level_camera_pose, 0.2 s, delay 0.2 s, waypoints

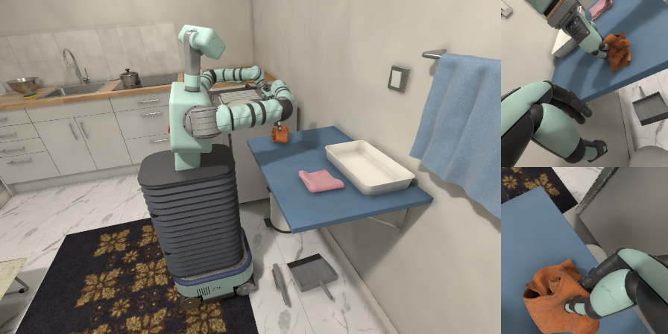R 115 524 1223, 18 84 -52, -27 55 79, 4, tips 14 25 106, 18 42 105, 7 42 105. L 73 473 1433, 2 100 -2, -66 3 75, 34, tips 13 -16 104, 18 -63 105, 3 -63 106. Base. Camera 1436, -3 52 85, 100 7 0
R529631556518584448473555579004t500500500i500500500m500500500 L518618608502600498434503575034t500500500i500500500m500500500 B500500500

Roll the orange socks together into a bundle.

R528636562527577441469564570000t502535484i497481490m498492495 L518618608502600498433503574035t500501500i500499500m500500499
